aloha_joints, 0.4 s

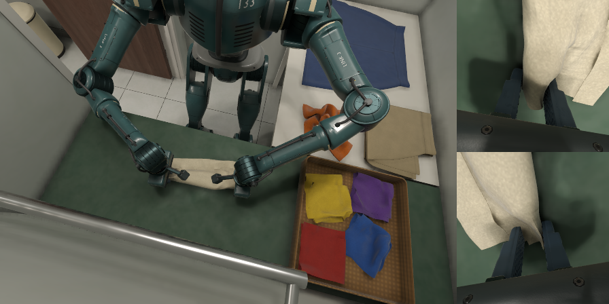R joints 58 27 -69 87 61 -93 -37, 487 -120 796, 1 0 -100, 100 3 1, 23. L joints 89 30 -115 91 89 -65 -28, 473 139 795, -1 0 -100, -100 -2 1, 25. Torso joints 369. Base. Camera 638 89 1530, -36 -2 -93, -17 99 5
[1.553, 0.517, -2.001, 1.580, 1.560, -1.142, -0.481, 0.23, 1.012, 0.472, -1.210, 1.519, 1.070, -1.616, -0.654, 0.21, 0.369, 0.000, 0.000, 0.000]

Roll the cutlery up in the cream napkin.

[1.550, 0.515, -2.000, 1.574, 1.561, -1.141, -0.484, 0.19, 1.010, 0.471, -1.211, 1.517, 1.069, -1.614, -0.654, 0.17, 0.369, 0.000, 0.000, 0.000]
